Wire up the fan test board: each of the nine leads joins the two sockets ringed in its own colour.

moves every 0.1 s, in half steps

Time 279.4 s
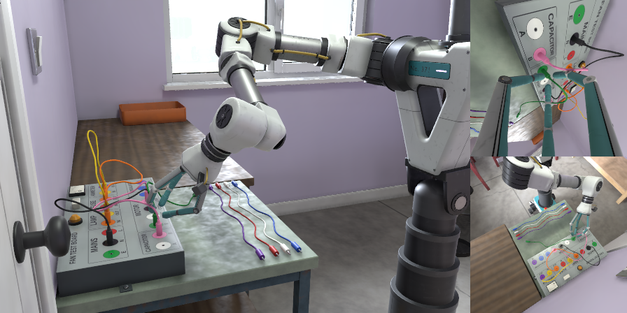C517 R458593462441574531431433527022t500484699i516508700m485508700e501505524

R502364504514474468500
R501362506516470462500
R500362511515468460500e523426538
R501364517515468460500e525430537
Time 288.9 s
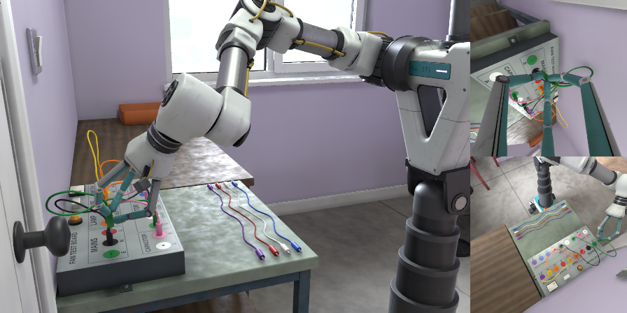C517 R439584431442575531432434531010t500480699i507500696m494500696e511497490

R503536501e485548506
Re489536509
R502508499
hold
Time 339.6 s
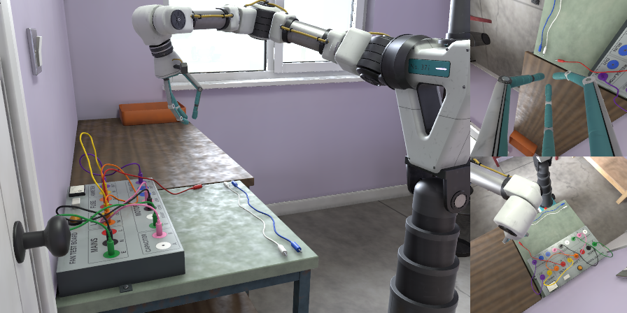C517 R465564549528591530406533487022t500483700i515508700m485508700e521493580

R508616514497474458500
R506618508497474458500
R504618505497472458500e446564427
R503620503497472458500
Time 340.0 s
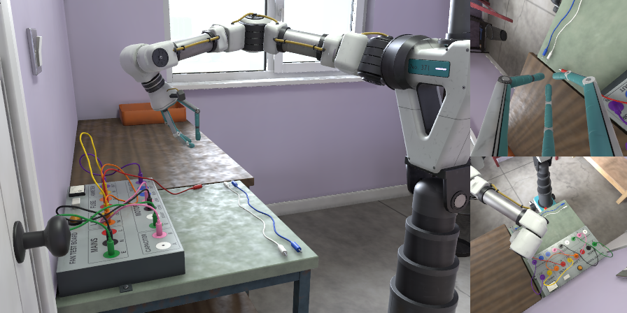C517 R467582552545583533420554473022t500483700i515508700m485508700e513502572

R500620500497472458500
R499620498496474460500
R501608497498480470500
R504592498498488481500
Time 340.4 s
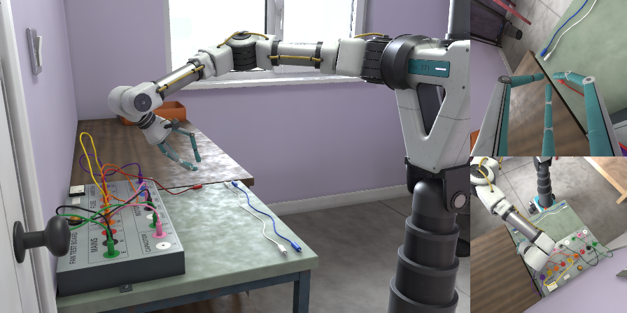C517 R467599552556573538437568463022t500483700i515508700m485508700e506515559

R504562500
R504534500
hold
hold
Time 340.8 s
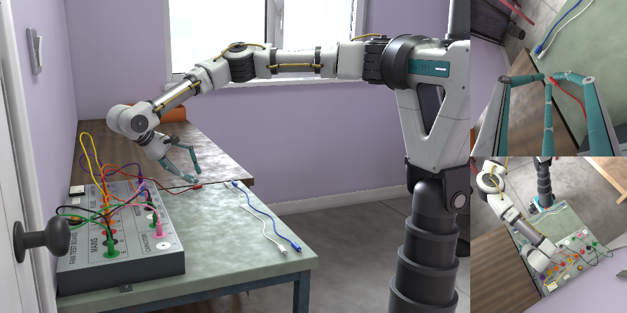C517 R467609552559570540442571460022t500483700i515508700m485508700e504521555

hold
hold
R497516503499498503500e496512486
R491534510e494524476
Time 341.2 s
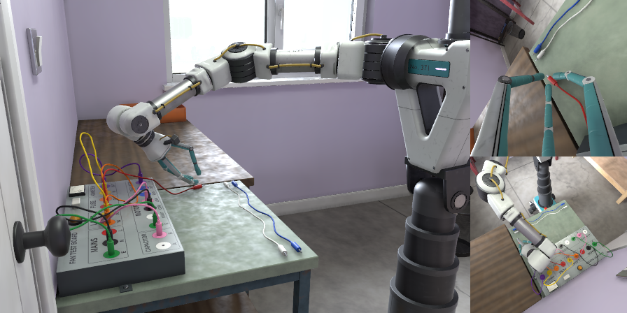C517 R467609553559570540442571460022t500483700i515508700m485508700e504522555

R491548510
R494548507
R499532503
hold
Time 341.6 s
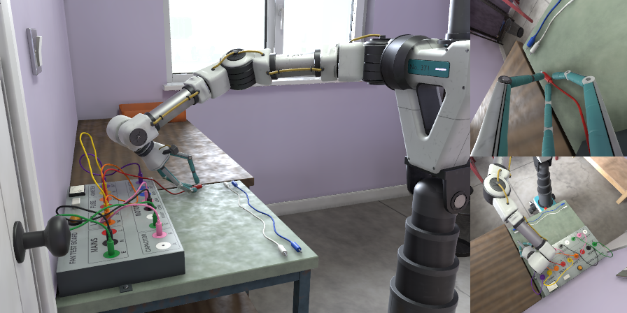C517 R465617554558571540442571460020t500483700i515506700m486506699e503526551

R504504498
Rm500503500
Ri499504500
Ri499505500m500505500
Rt500497500i476490490m524490490
hold
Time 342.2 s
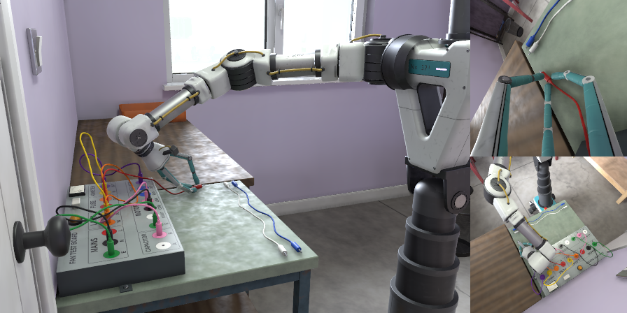C517 R465618554558571540442570459013t500482700i509505697m491505697e503526551

hold
Ri484499495m515499495
Ri485501495
hold
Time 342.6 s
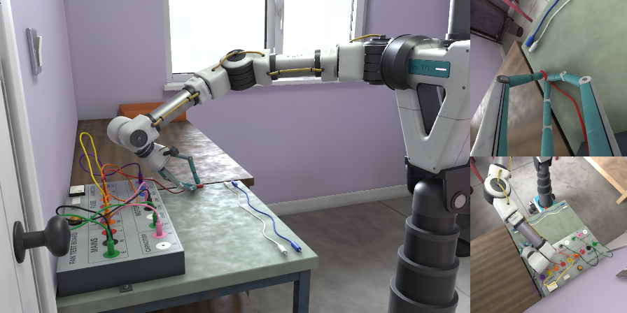C517 R465618554558571540442570459010t500480700i507500696m493500696e503527551

Ri484499494
Rm515498494
hold
hold
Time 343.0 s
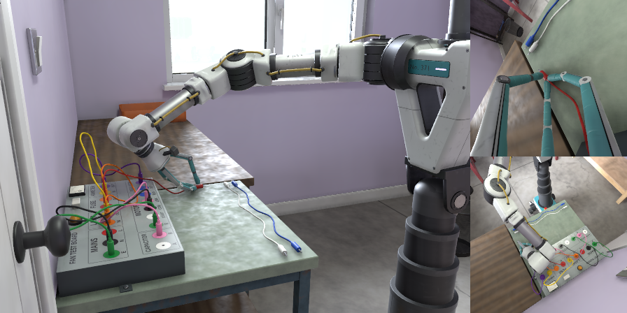C517 R465618554558571540442570459010t500480700i507500696m493500696e503526551

R504450498500504509500
R506404499499508518500
R506362499498514529500e533398595
R511348500496518535500e542398600
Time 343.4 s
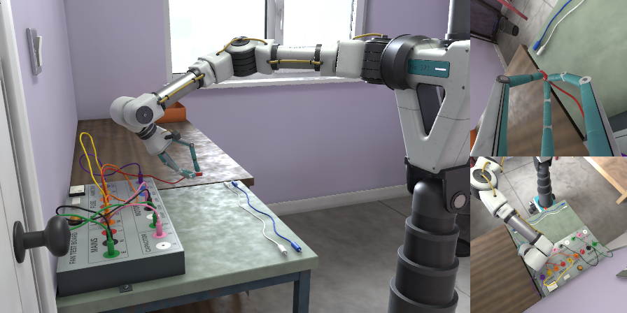C517 R465605554552577537433564462010t500480700i507500696m493500696e506518560

R508344494496520537500e550402594
R507344490497522538500e551418582
R504346483497522538500e552426569
R502348475495522539500e546436556
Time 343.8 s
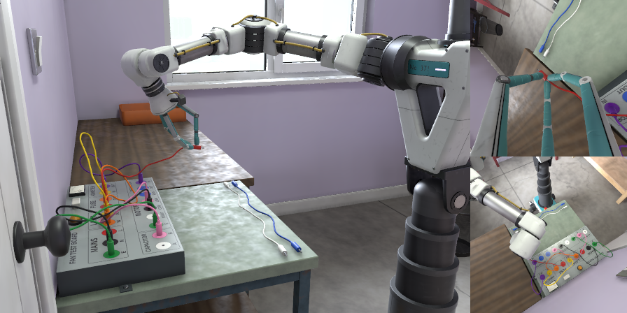C517 R464581552538587531417547469010t500480700i507500696m493500696e515502575

R498352460495520539500e538442538
R493360444495520539500e529448520
R485374426497520538500e516448497
R479388409497522538500
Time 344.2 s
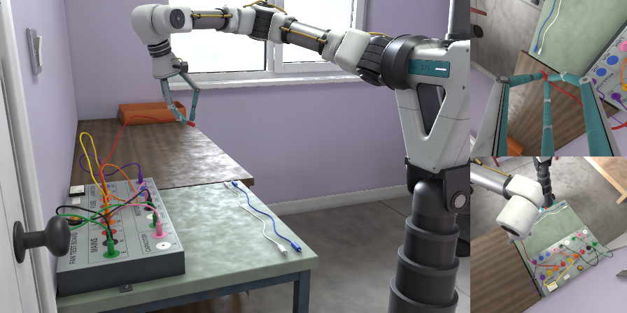C517 R461560543521594525406527478010t500480700i507500696m493500696e520493580

R473404394497522538500
R469420380495520539500
R466436373495520539500
R465450367495520539500e482464440
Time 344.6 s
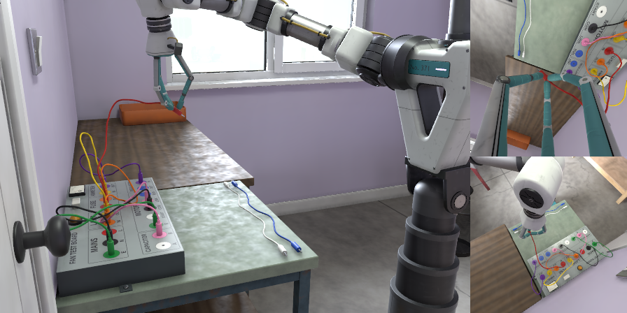C517 R455548524503597522401506489010t500480700i507500696m493500696e519486573

R465460365496520541500e481464432
R465468360496520541500
R465478360496520541500
R462486359496520541500
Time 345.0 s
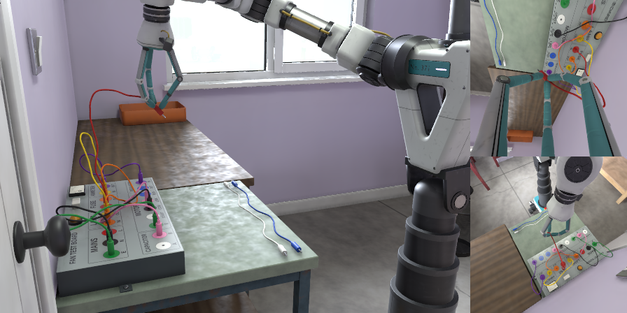C517 R447544502484596521401484501010t500480700i507500696m493500696e516480561

R462494359494520540500e476486410
R461502357494520542500e477490403
R464512359494520542500e476498397
R465524360496520541500e475510389
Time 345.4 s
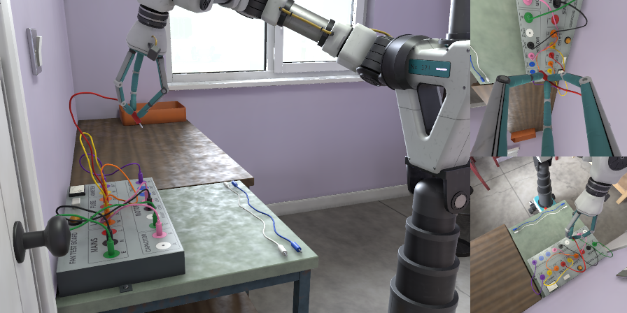C517 R440544483468592522407465511010t500480700i507500696m493500696e512478545

R465540365496520541500e477520388
R466558373496518541500e479530391
R472586392494518542500e478544405
R480610415494518542500e476558416
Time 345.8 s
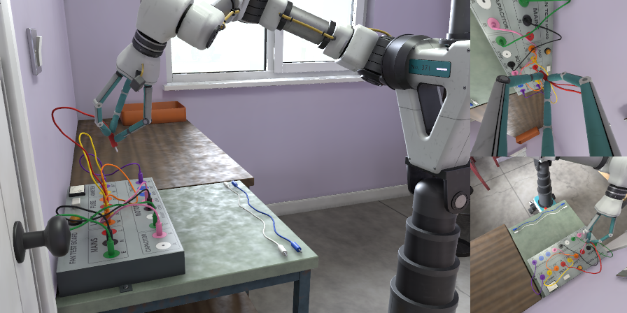C517 R432554461449582526420444523010t500480700i507500696m493500696e508481527

R490630443494520542500e477568438
R497638464495518539500e477576449
R503628481496514530500e480572461
R503608492
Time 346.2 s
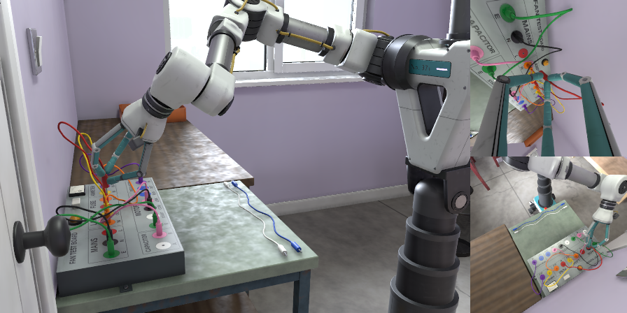C517 R430572456438573529434431531010t500480700i507500696m493500696e505492517

R503584497
R504566498
R504556500
R502548499
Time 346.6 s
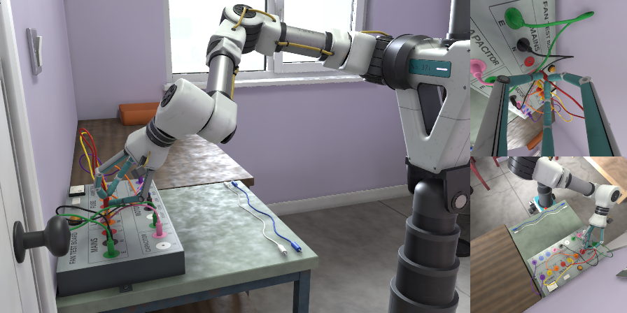C517 R430586455436571530437429532010t500480700i507500696m493500696e503499515

R502534499
R502520499
hold
hold
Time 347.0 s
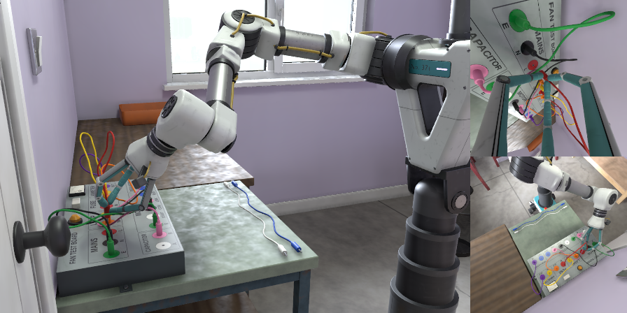C517 R430590455436571530437429532010t500480700i507500696m493500696e503502515

hold
hold
hold
R502496499501500502500
